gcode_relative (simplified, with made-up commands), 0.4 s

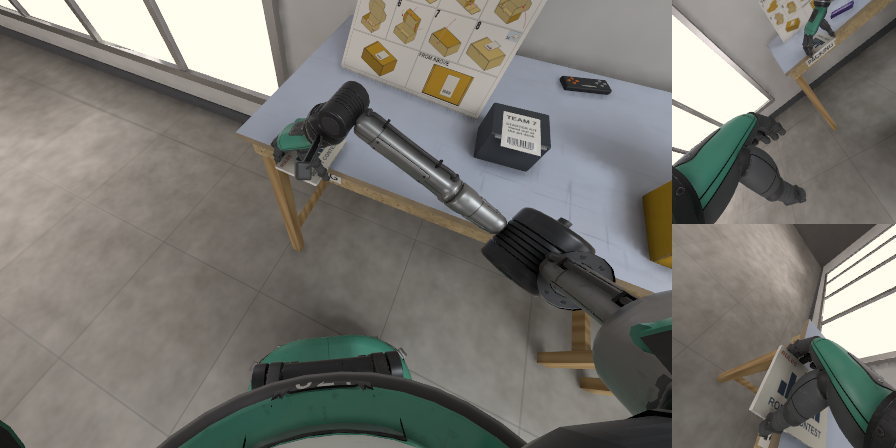R 542 30 784, 16 -9 -98, 52 86 0, 96, tips 15 -13 123, 21 106 124, 4 104 125, -13 104 121, -28 98 106. L 287 476 908, 8 -4 -100, -86 50 -9, 83, tips 14 2 124, 21 -96 125, 4 -96 125, -12 -96 121, -28 -97 106. Base. Head -5 50. Camera 157 -7 1212, 48 -6 -88, -8 -100 2

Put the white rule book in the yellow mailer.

T1 G91 G1 X0.2 Y-1.0 Z24.5 A0.4 B-0.1 C0.5 S88.1
